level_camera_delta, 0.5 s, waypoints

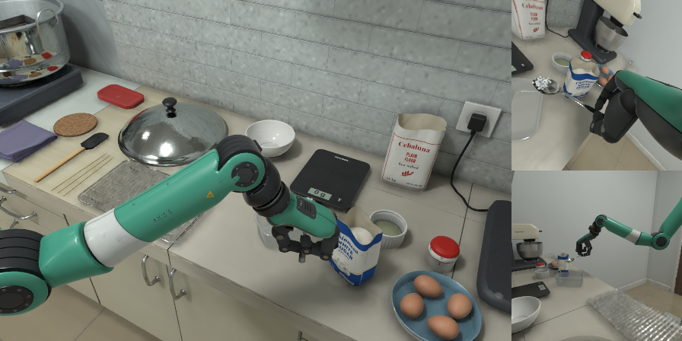R 97 620 514, -3 100 7, 99 4 -13, 0, tips 25 43 133, 28 67 135, 9 55 88. Camera 754, 0 63 78, 100 -1 0

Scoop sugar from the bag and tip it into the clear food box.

R450522528486517503501t501504498i500498499m500500500
